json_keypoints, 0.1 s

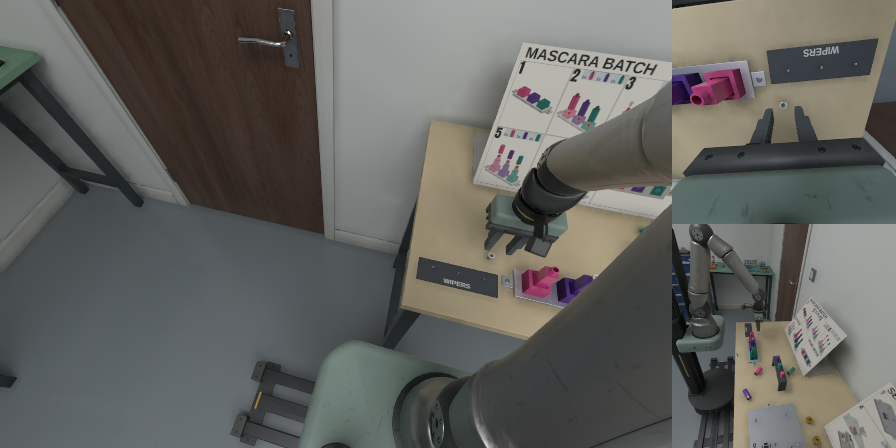R 370 -60 908, -1 -1 -100, -1 100 -1, 30. Base. Camera -1 169 1458, 51 14 -85, 27 -96 0
{"arm": {"points": [371.1, -59.1, 1028.4, 370.5, -84.8, 908.6, 370.1, -34.8, 908.3]}, "base": [0.0, 0.0, 0.000]}

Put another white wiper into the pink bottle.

{"arm": {"points": [370.7, -59.7, 1018.6, 370.6, -85.0, 898.7, 370.2, -35.0, 898.5]}, "base": [0.1, -0.2, 0.000]}
